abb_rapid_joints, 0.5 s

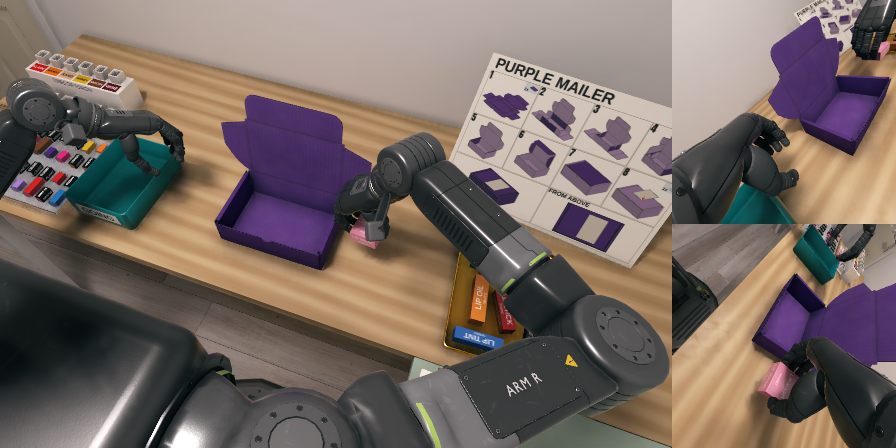R joints 67 50 -75 107 80 -68 -33, 432 -173 116, 11 -25 -96, 11 96 -24, 46, tips 16 16 124, 21 77 125, 4 77 125, -12 76 121, -28 73 109. L joints 14 41 -4 116 66 -75 -2, 428 232 144, 0 -28 -96, -86 49 -14, 36, tips 15 -21 124, 21 -72 125, 4 -72 125, -12 -73 122, -28 -75 109. Torso joints 335. Base. Camera 9 -253 754, 54 18 -83, 33 -94 2
T_ROB_R: MoveAbsJ [67.0,50.0,-74.5,107.1,80.1,-67.8,-33.0], vmax, fine, tool0;
T_ROB_R: g_MoveTo 45.9;
T_ROB_R: Set_thumb [15.6,16.0,124.1];
T_ROB_R: Set_index [21.2,77.0,125.2];
T_ROB_R: Set_middle [3.7,76.8,125.0];
T_ROB_R: Set_ring [-12.1,75.7,121.3];
T_ROB_R: Set_little [-28.0,73.1,109.3];
T_ROB_L: MoveAbsJ [13.8,41.3,-3.7,115.6,65.8,-74.9,-1.8], vmax, fine, tool0;
T_ROB_L: g_MoveTo 36.2;
T_ROB_L: Set_thumb [14.9,-21.2,124.2];
T_ROB_L: Set_index [21.3,-72.5,125.1];
T_ROB_L: Set_middle [3.8,-72.3,125.2];
T_ROB_L: Set_ring [-12.4,-72.9,122.0];
T_ROB_L: Set_little [-27.5,-74.9,108.9];
Set_torso [334.9];
Set_base [0.0,0.0,0.0];

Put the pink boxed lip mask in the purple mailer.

T_ROB_R: MoveAbsJ [69.7,32.5,-78.8,105.2,73.7,-71.7,-23.1], vmax, fine, tool0;
T_ROB_R: g_MoveTo 31.2;
T_ROB_R: Set_thumb [15.9,30.1,122.0];
T_ROB_R: Set_index [21.1,68.5,124.1];
T_ROB_R: Set_middle [3.8,73.3,124.1];
T_ROB_R: Set_ring [-12.4,73.7,121.2];
T_ROB_R: Set_little [-27.9,73.0,109.3];
T_ROB_L: Set_thumb [15.3,-21.0,123.8];
T_ROB_L: Set_index [21.2,-72.7,125.1];
T_ROB_L: Set_middle [3.9,-72.5,125.3];
T_ROB_L: Set_ring [-12.4,-72.8,122.0];
T_ROB_L: Set_little [-27.5,-74.8,108.9];
Set_base [-0.1,0.0,0.0];
